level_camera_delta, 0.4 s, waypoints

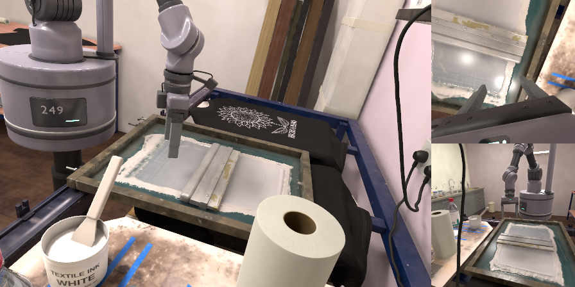R -62 356 673, -1 100 -1, 23 -1 -97, 87. Camera 1469, 7 45 89, 99 -15 0

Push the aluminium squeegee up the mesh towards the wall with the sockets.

R529541565501535499510
